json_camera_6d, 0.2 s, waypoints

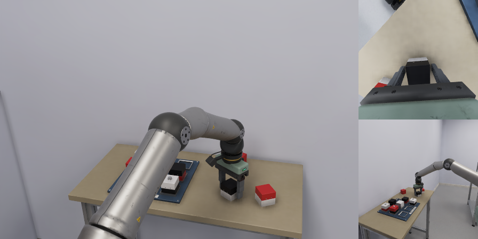R 177 240 1276, 4 91 41, -63 -30 72, 70. Base. Camera 775, -4 -91 -41
{"arm": {"position": [0.177, 0.240, 1.276], "rotation": [-0.777, 0.288, -0.560, -0.629, -0.298, 0.718], "gripper": 0.070}, "base": [0.000, 0.000, 0.000]}

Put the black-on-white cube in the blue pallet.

{"arm": {"position": [0.177, 0.239, 1.276], "rotation": [-0.782, 0.285, -0.554, -0.622, -0.301, 0.723], "gripper": 0.038}, "base": [-0.001, 0.000, 0.000]}
